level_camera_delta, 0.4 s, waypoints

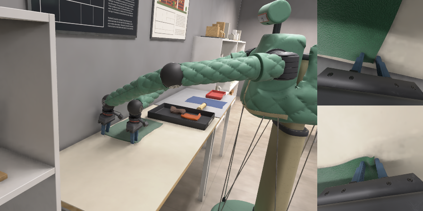R -94 604 1313, 2 100 7, -43 7 -90, 30. L -285 603 1408, -13 98 13, -43 6 -90, 35. Base. Camera 618, 2 28 96, 100 -8 0

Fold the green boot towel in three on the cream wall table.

R503503507500500500490 L504503509501500500492 B500500500
